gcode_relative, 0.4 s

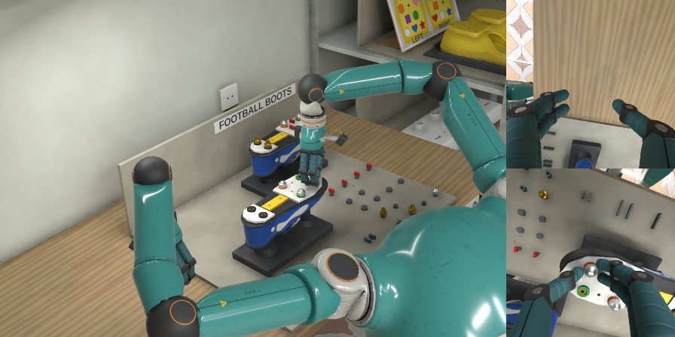R 497 -5 172, 0 -1 -100, -59 80 -1, 18, tips 0 -19 146, 12 16 146, -12 17 147. L 349 458 177, 0 -1 -100, 91 41 0, 62, tips 0 40 145, 12 -39 146, -12 -39 147. Base. Camera -741 850 1076, 76 -42 -50, -51 -86 -5

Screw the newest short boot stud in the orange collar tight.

T1 G91 G1 X1.6 Y1.4 Z0.4 A0.3 B0.5 C45.5 S21.9
T2 G91 G1 X0.0 Y0.0 Z0.0 A0.0 B0.0 C0.0 S62.8
